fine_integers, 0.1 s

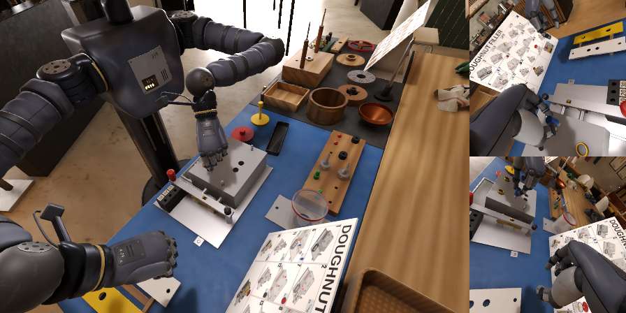R 543 -371 167, 0 0 -100, 34 94 0, 18, tips 15 24 124, 15 70 125, 6 44 74, -10 40 66, -21 38 59. L 443 -111 145, 0 0 -100, -75 67 0, 3, tips 16 -34 124, 17 -59 125, 7 -45 63, -11 -43 56, -22 -42 51. Base. Camera 762 -371 625, -43 50 -75, 80 60 -5
54289,-37086,16679,-5464,-30902,-28,1831,1492,2363,12414,1501,7023,12523,598,4363,7394,-1005,3998,6565,-2120,3849,5910,44312,-11115,14505,-12822,28647,-26,301,1561,-3406,12368,1703,-5918,12516,680,-4495,6291,-1053,-4308,5564,-2226,-4188,5072,0,0,0

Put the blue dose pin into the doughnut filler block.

54316,-37084,16731,-5468,-30907,-40,1874,1507,2305,12426,1484,6979,12515,573,4400,7390,-1007,4003,6538,-2089,3852,5910,41459,-15264,13987,-12823,28669,-35,0,1797,-4910,11865,1868,-4447,11984,680,-4499,6285,-1074,-4338,5538,-2187,-4189,5084,8,2,-1
